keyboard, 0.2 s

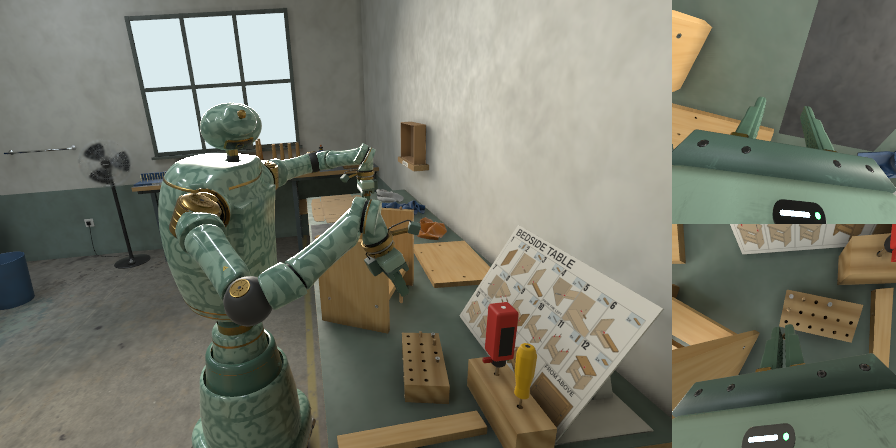R 126 437 782, 38 91 12, 29 1 -96, 6. L 90 431 1417, -1 100 0, -12 0 99, 50. Base. Camera 1443, -2 32 95, 100 7 0

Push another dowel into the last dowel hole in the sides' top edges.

R> a36 r31 w28 q12 x6
